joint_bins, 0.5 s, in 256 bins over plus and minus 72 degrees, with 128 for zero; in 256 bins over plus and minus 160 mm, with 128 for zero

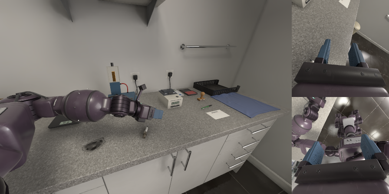R joints 159 38 -86 76 -37 104 -103, 451 85 533, 0 0 -100, 0 -100 0, 94. L joints 52 79 -40 134 40 -34 -115, 594 174 135, 68 -60 -42, -52 -80 30, 47. Torso joints 184. Camera 230 42 411, 80 41 -45, 46 -89 0

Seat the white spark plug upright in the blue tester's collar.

128 128 128 128 128 128 128 255 154 117 112 112 173 69 140 128 128
